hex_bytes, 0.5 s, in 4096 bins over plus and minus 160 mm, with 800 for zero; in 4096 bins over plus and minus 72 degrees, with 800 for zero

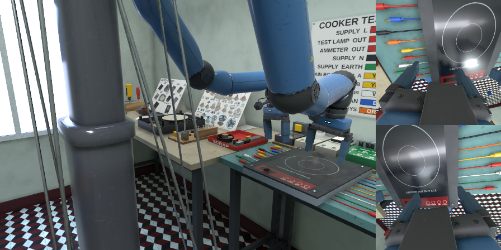R 430 295 787, -7 99 8, 60 10 -80, 94. L 338 298 972, 5 99 -15, 32 -16 -93, 94. Base. Camera 412, 0 24 97, 100 2 0

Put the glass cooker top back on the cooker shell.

A089DD9D886680F83C00E8E17F99E87EB83B68D000800800800
